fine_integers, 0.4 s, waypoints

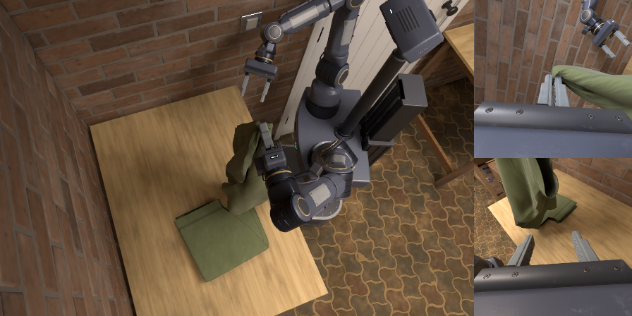R 409 47 360, 22 81 -55, 96 -27 -1, 62. L 405 334 658, 26 -96 -8, -20 3 -98, 3. Base. Camera 504 750 1448, -4 -39 -92, -100 -4 6
40905,4673,35965,-18718,-14180,-10062,6244,40532,33383,65795,-5173,22132,-20922,298,0,0,0

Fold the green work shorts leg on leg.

41752,9514,37880,-16770,-15093,-9693,4291,40524,33395,65857,-5154,22093,-20965,33,0,0,0
